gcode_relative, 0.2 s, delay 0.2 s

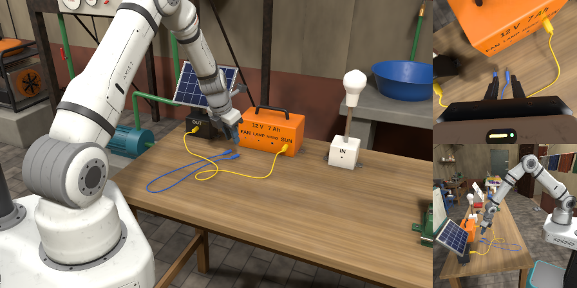R 586 343 76, 34 8 -94, 21 -98 -1, 27. Base. Camera 26 -651 675, 40 78 -48, 89 -46 -2

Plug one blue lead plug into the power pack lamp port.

G91 G1 X-0.3 Y-0.4 Z-1.2
